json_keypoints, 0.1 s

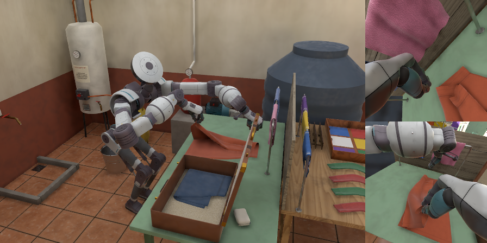R 596 -31 210, -7 36 -93, 98 19 0, 0, tips 20 45 154, 29 63 155, 6 65 154. L 968 97 149, -7 35 -93, -98 -19 0, 0, tips 18 -46 152, 30 -55 152, 6 -56 152. Base. Camera 1442 -1709 1114, -45 78 -44, 87 49 -2
{"right": {"points": [604.6, -73.9, 321.2, 586.2, -32.7, 209.6, 605.9, -29.0, 209.5], "thumb": [19.7, 44.9, 153.5], "index": [28.7, 63.2, 155.0], "middle": [5.7, 65.1, 153.6]}, "left": {"points": [976.3, 54.6, 261.3, 958.6, 94.9, 149.2, 978.2, 98.7, 149.2], "thumb": [18.3, -46.3, 151.6], "index": [29.6, -54.9, 152.2], "middle": [6.3, -55.9, 151.8]}, "base": [0.0, 0.0, 0.000]}

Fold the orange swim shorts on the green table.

{"right": {"points": [611.2, -109.8, 306.7, 592.5, -65.3, 196.4, 612.2, -61.9, 196.3], "thumb": [25.0, 77.4, 140.3], "index": [28.7, 40.3, 145.2], "middle": [6.9, 57.3, 149.8]}, "left": {"points": [980.2, 31.1, 251.3, 961.8, 75.2, 140.8, 981.4, 79.0, 140.8], "thumb": [24.0, -70.7, 142.0], "index": [28.8, -41.0, 145.3], "middle": [6.8, -50.8, 148.9]}, "base": [-0.1, 0.0, 0.000]}
